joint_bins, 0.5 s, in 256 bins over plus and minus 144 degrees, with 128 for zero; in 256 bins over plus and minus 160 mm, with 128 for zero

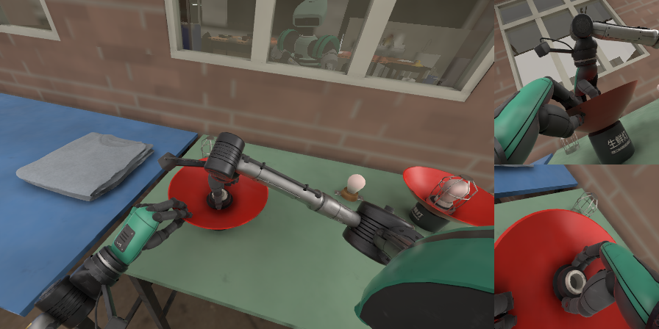R joints 45 44 -38 123 24 -106 68, 498 -209 100, -1 -1 -100, 90 -44 -1, 54, tips 14 11 124, 23 80 126, 7 82 126, -10 43 56, -22 42 51. L joints 35 32 -56 103 -9 21 54, 458 -106 116, 29 -88 -38, -21 33 -92, 0, tips 14 -43 123, 24 -51 125, 6 -54 124, -10 -43 56, -22 -42 51. Torso joints 205. Base. Head -32 28. Camera 154 -48 488, 66 -46 -60, -52 -85 9

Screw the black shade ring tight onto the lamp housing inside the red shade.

123 140 136 127 153 153 91 205 129 120 128 128 140 128 127 138 128 128 126 134 128 126 132 128 128 128 128 128 128 128 0 128 128 128 128 128 128 128 128 128 128 128 128 128 128 128 128 128 128 128 128 128
